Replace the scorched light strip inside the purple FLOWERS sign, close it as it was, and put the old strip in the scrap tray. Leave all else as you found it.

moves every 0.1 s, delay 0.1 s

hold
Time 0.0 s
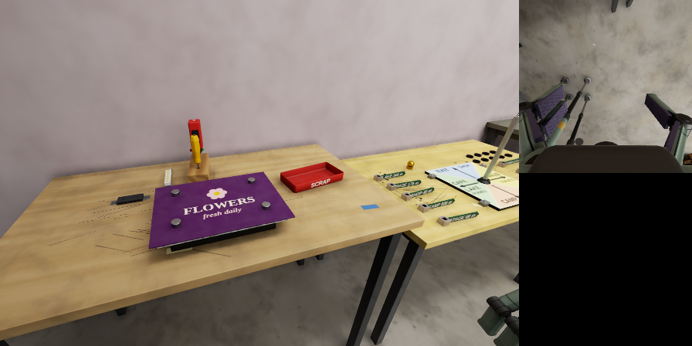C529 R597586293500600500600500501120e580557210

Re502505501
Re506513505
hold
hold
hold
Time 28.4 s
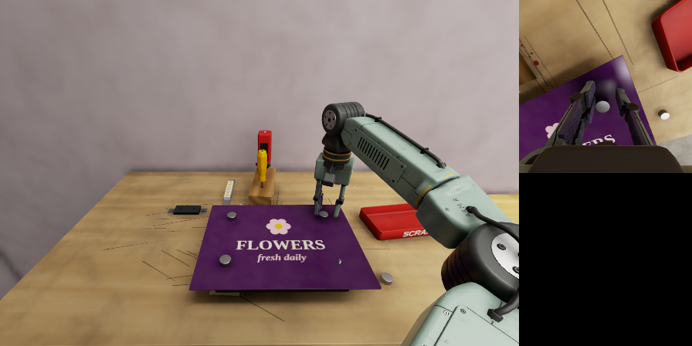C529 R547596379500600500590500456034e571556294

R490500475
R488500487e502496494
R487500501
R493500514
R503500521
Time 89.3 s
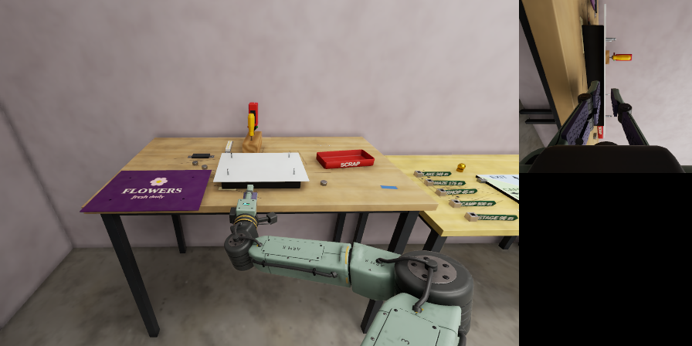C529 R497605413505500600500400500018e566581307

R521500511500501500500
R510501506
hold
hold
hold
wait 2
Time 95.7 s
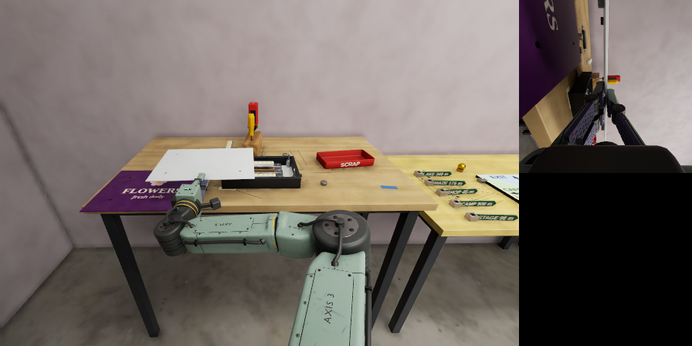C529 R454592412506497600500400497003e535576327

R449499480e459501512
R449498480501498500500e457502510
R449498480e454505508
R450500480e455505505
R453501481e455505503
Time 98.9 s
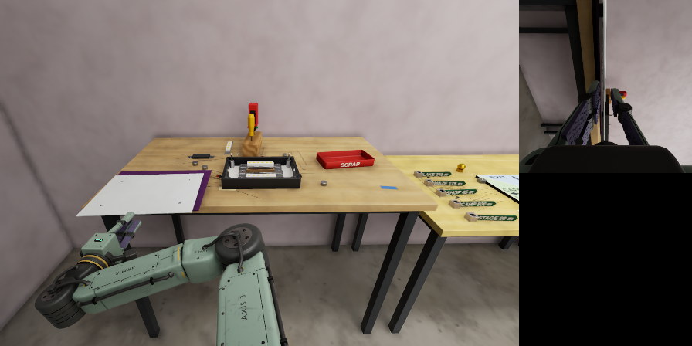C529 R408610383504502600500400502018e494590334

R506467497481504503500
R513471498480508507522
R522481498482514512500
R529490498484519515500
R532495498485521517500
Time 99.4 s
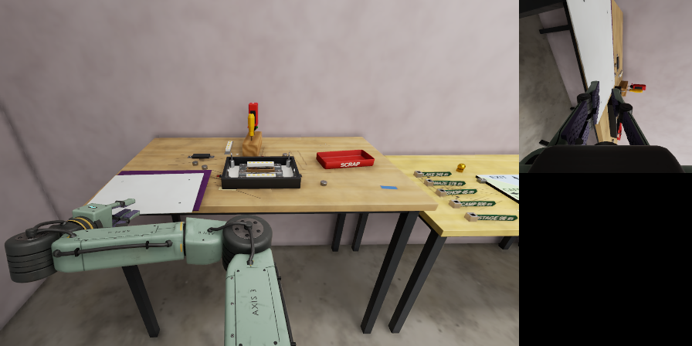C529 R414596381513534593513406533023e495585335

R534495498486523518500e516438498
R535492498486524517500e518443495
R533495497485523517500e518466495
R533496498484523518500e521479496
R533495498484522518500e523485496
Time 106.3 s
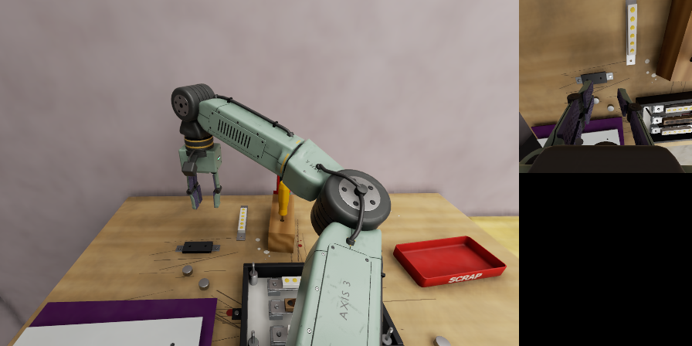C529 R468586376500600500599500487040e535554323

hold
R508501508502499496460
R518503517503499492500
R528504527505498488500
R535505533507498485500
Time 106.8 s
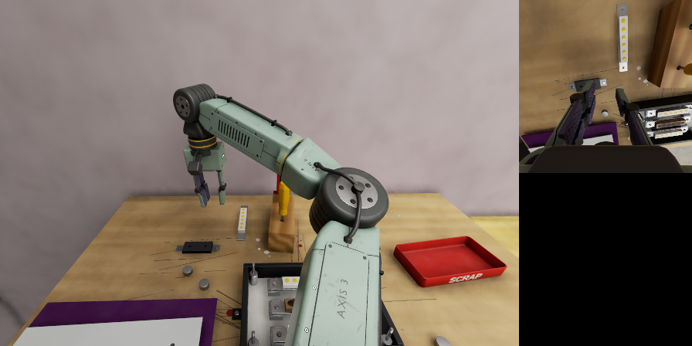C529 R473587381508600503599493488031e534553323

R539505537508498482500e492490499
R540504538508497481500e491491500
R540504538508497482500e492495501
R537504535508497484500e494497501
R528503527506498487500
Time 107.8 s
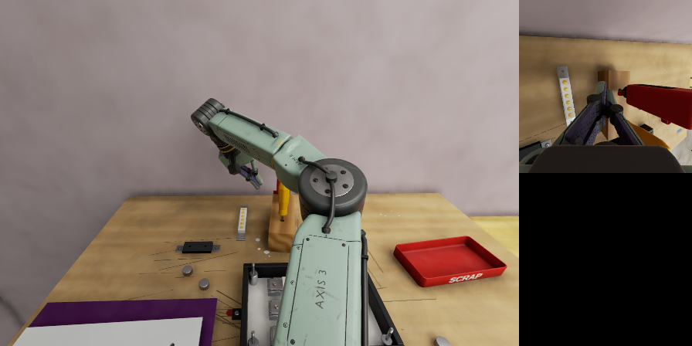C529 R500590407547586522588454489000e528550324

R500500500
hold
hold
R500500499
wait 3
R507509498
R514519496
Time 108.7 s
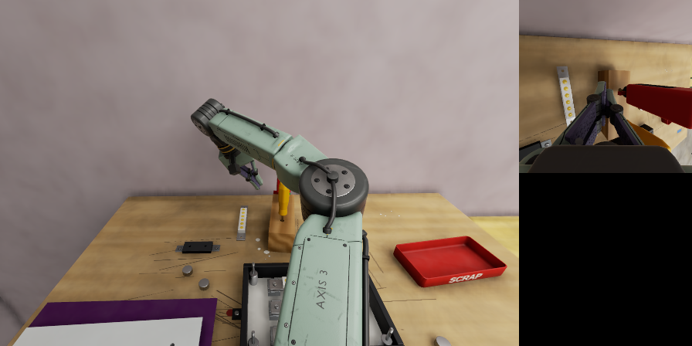C529 R500590407547586522588454489000e529550324

R518522495
R516517496
R514511497
R513505498
R512501498e507495495
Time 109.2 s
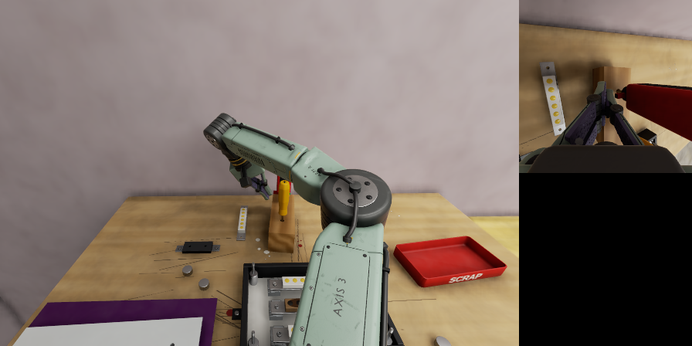C529 R508599405547585522588454489000e537553322

R511499498500500499500e506495495
R507499499
hold
R501500500
hold
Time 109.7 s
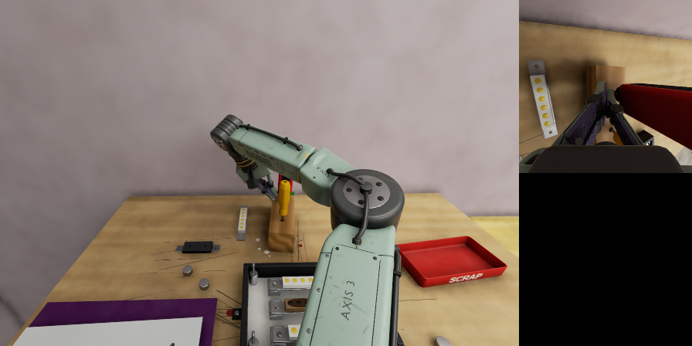C529 R512599404547585522588454489000e540552320

R500500500
R492500501
R482498503
R477489505
R479481506500500500530
R484479505
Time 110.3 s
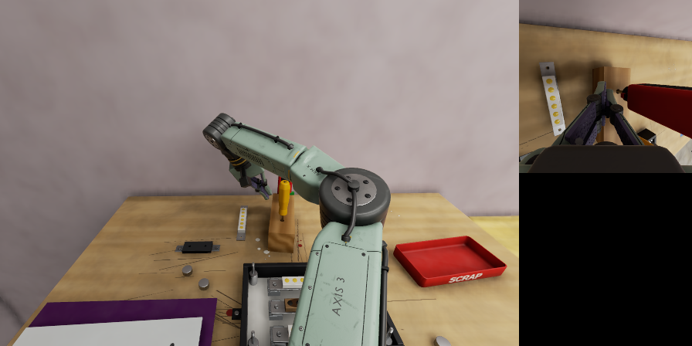C529 R506597405547585522588454489000e535552322

R489483504
R495491502500500500500
hold
hold
hold
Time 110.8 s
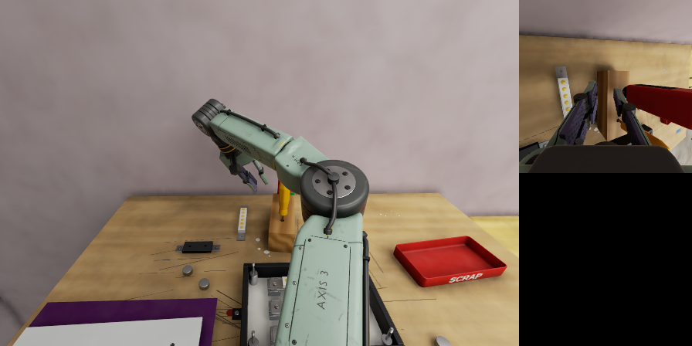C529 R501590407547585522588454489030e529550324

R500498506500500505538
R501494513500500512500e501500500
R502491520499500518500
R503488524499500523500
R503489525500500524500
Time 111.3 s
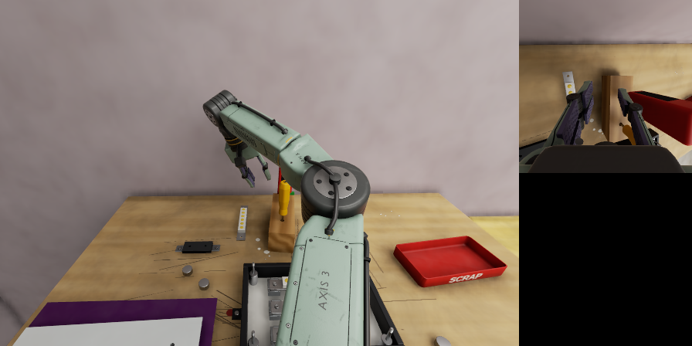C529 R502588412534592521594468489046e529551324

R506490523501500521500
R515493516500500515500
R526496508500500510500
R538499501
R544501495e529500489
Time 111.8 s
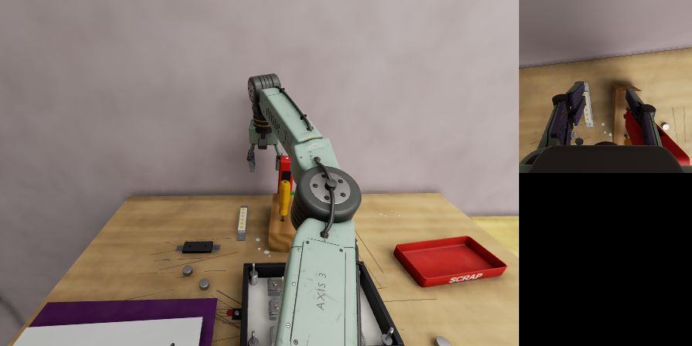C529 R508584421502598520599501489068e527554326

R534503487e536501484
R520504479500500500490e539501482
R507505473
R500506470
R497506472
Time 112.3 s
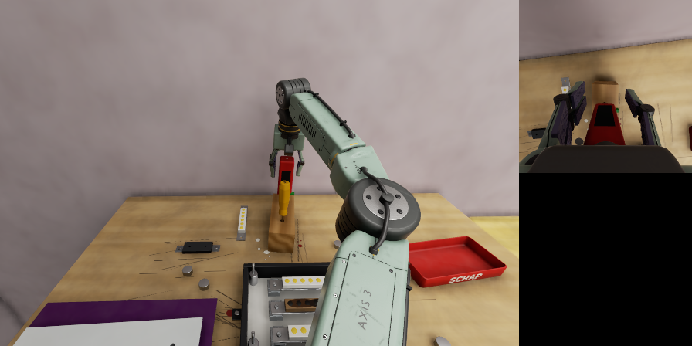C529 R523586413501598521599502489063e546555318

R497505478499500500472
R498502488
hold
hold
R501501500
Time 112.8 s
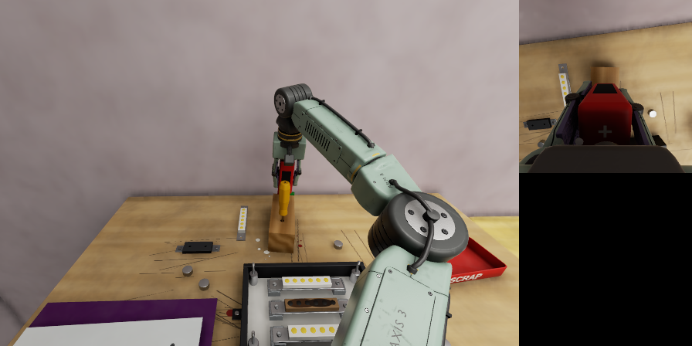C529 R522587404501598521599502489042e555557312

hold
hold
hold
hold
hold
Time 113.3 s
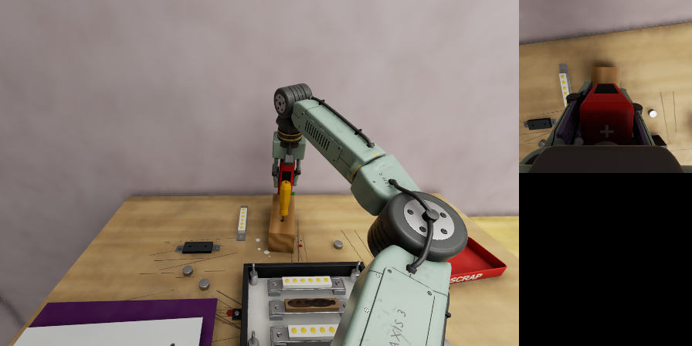C529 R522587404501598521599502489041e554557312

R501489500
R500477500e492485499
R499463500500500499500
R498459499501500498500
R498464499
R499474500500500499500
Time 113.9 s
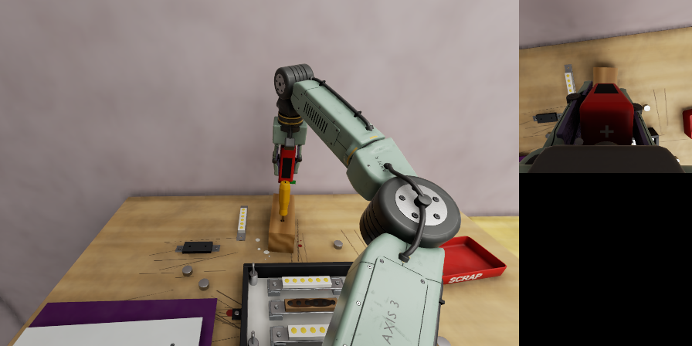C529 R521575404501598521599501489041e550550313

R499486500
hold
hold
hold
R489499500500499500500
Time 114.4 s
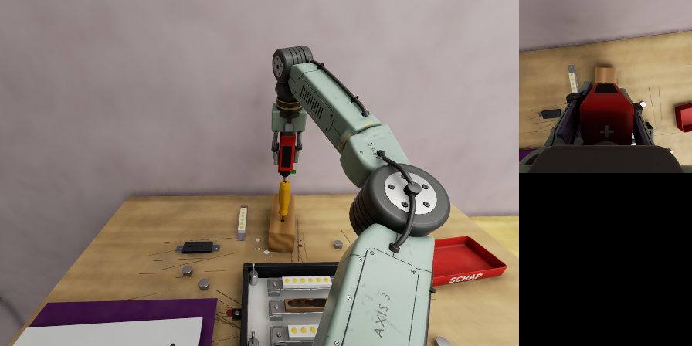C529 R521568404502598521599500489041e546547313

R477499500500496499500
R463499497500494499500e488496505
R456499490500493500500e491496503
R457498477500492500500e502497497
R463498464500490500500e513499491
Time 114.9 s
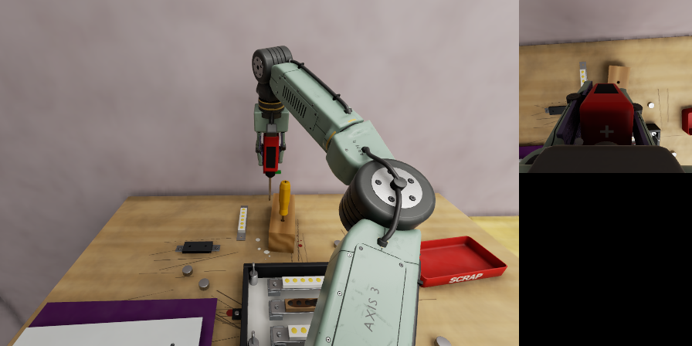C529 R507568402502598521600499496041e542546315

R476499454500490500500e523500485
R485499448499491501500e528501481
R498499446499491501500e532502477
R508499447499491501500e534505474
R515499446499491500500e535507470
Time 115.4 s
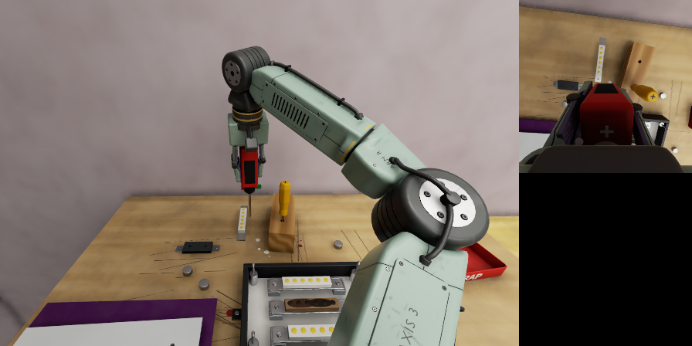C529 R495568379498598522599499513041e554546307

R517499446498491500500e532508470
R517499447498491500500e530510470
R517499447499491500500e529503462
R517499447499491500500e527498456
R517499448499491500500e524503459
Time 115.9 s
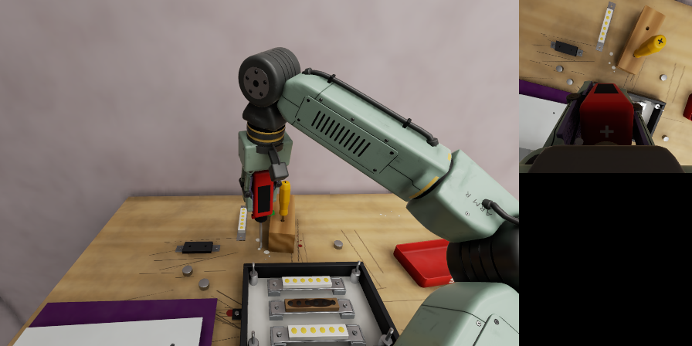C529 R503568351495598521595499530041e571549290

R516500451499492500500e521506462
R514502458499493500500e517501460
R509510471499495500500e513502469
R505519483499497500500e510509482
R502522494e507513493
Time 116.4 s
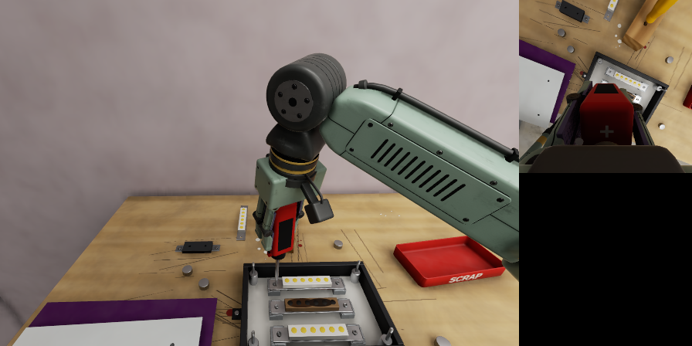C529 R510571328492598520591498542041e581551270

R502519498e505512497
R501510499e503507499
Re501502499
hold
hold
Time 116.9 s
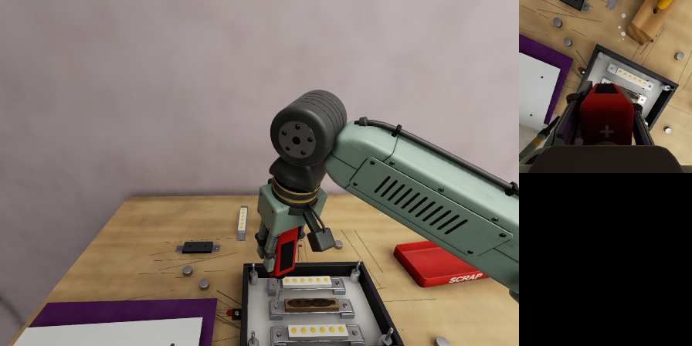C529 R510579326492598519590499543041e583555268

hold
hold
R500502501
R500505501
R500507501
R500507500
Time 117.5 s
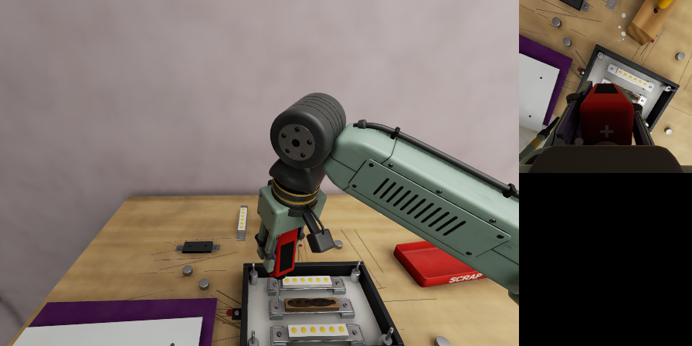C529 R510580327492598520590499543041e584556268

R500507500
R500506499
R500506500
R500508500
R500509500
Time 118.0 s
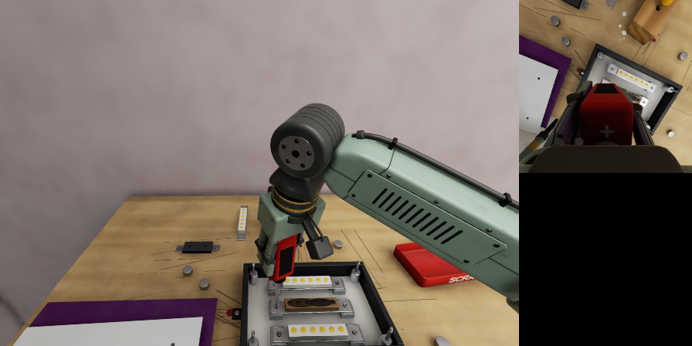C529 R510582327492598520590499543041e584558268

hold
hold
hold
R500509501
hold
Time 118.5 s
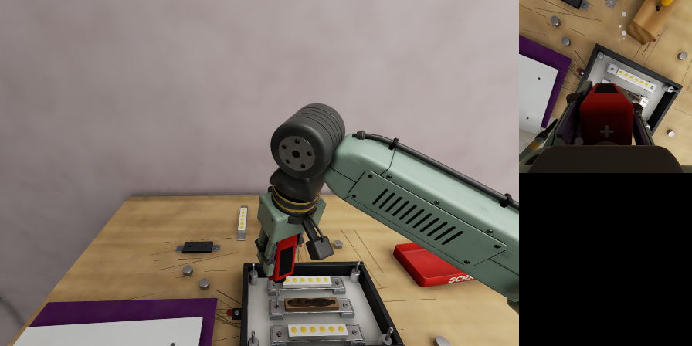C529 R510582327492598520590499543041e584558268

R500509501
hold
hold
R500509501
hold
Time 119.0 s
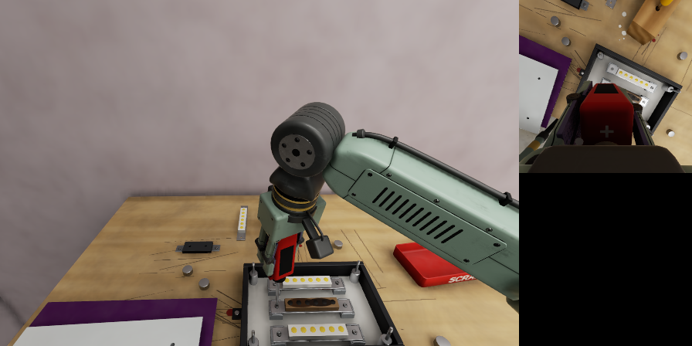C529 R510582327492598520590499543041e584558268

hold
R500509500
hold
hold
R500509501
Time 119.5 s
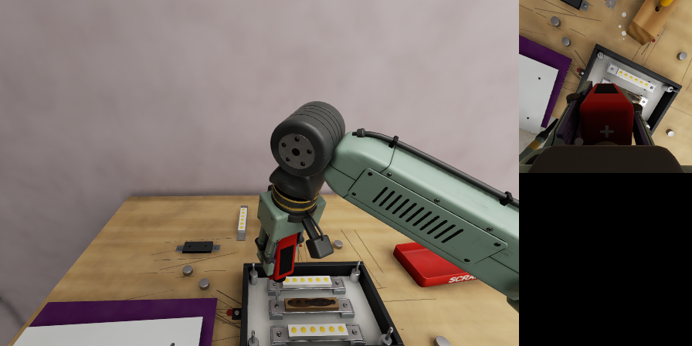C529 R510582327492598520590499543041e584558268

hold
hold
hold
R500509500
hold
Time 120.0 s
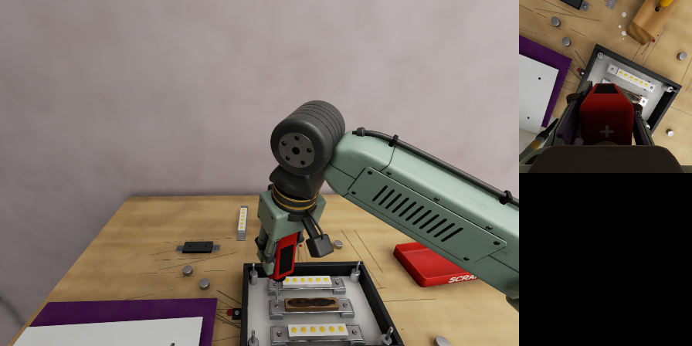C529 R510582327492598520590499543041e584557268

hold
hold
R500509501
hold
hold
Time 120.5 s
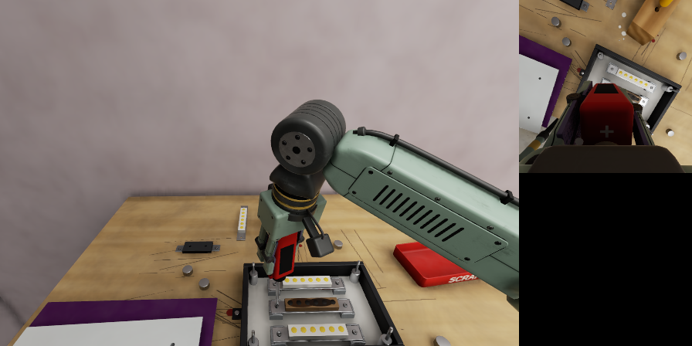C529 R510581327491598520590499543041e584557268

hold
hold
hold
R500508500
hold
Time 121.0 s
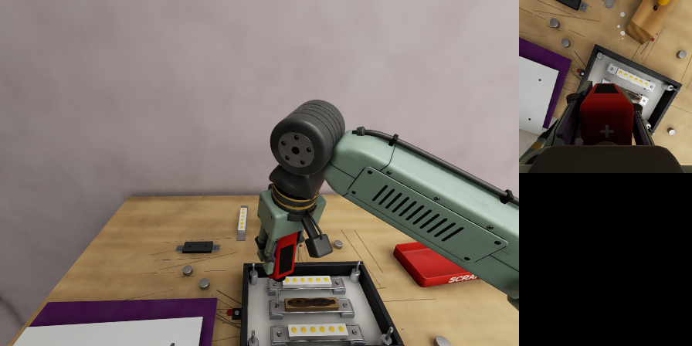C529 R510581327492598520591499540041e584557268

hold
hold
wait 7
R500504500499498499500
R500499500499500499500
R500491500499501499500e497490500
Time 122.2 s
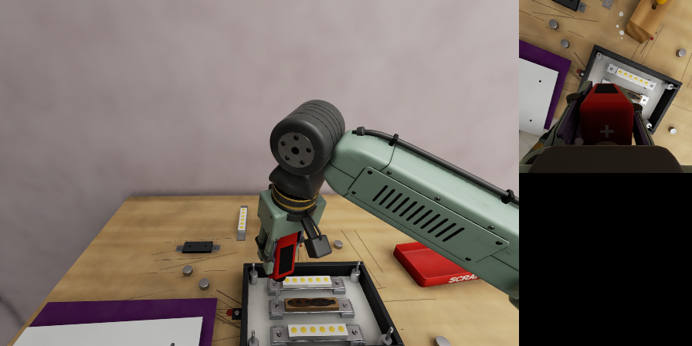C529 R510581327492598520592499539041e584557267

R502483499e497488499
R510480499e499491494
R520489500500499500500e503495481
R534497501500498500500e507501470
R545499501500498500500e508502463
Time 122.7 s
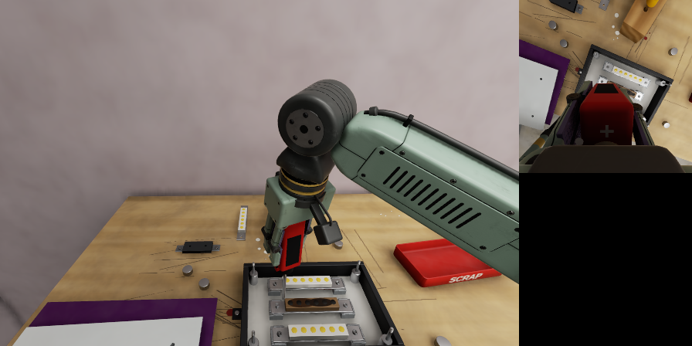C529 R515576327493598519592499539041e584553264

R551499501500498500500e507503461
R552499501500498500500e504501463
R548500501e501499468
R538500501500499499500e501501479
R524504501500499499500e502506489
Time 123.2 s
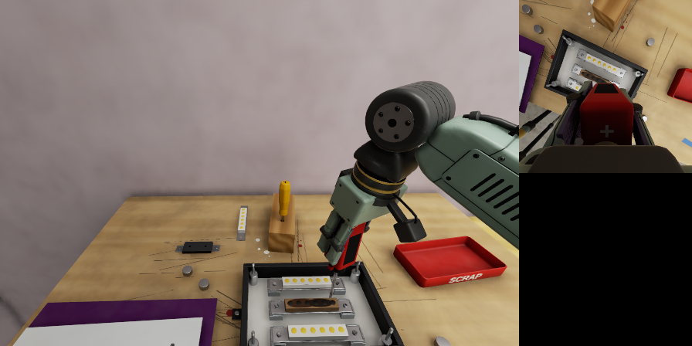C529 R540576327491598519591500542041e586555245

R512509501e502507496
R504507500e502505496
hold
hold
hold
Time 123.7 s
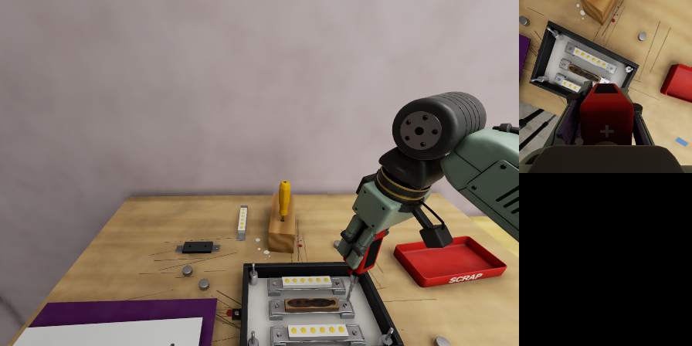C529 R547579327492598519590499543041e587557242

R500503500
R500506500
R500507500
R500507500
R500507500
